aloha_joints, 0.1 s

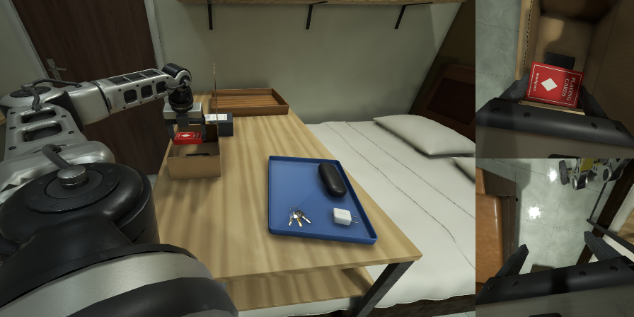R joints 20 113 -5 131 -62 88 -145, 275 -345 1063, 0 0 -100, 0 100 0, 110. L joints 84 104 -82 84 -98 81 42, 289 677 971, 12 22 -97, 87 -49 0, 91. Torso joints 402. Base. Head 57 34. Camera 89 74 1294, 46 69 -56, 83 -55 0
[1.460, 1.811, -1.436, 1.469, -1.719, 1.410, 0.728, 0.83, 0.357, 1.979, -0.085, 2.280, -1.091, 1.536, -2.531, 1.00, 0.402, 0.000, 0.000, 0.000, 0.988, 0.590]

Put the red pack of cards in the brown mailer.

[1.442, 1.645, -1.407, 1.159, -1.751, 1.353, 0.609, 0.60, 0.356, 1.980, -0.085, 2.280, -1.091, 1.536, -2.531, 1.00, 0.402, 0.000, 0.000, 0.000, 0.987, 0.590]
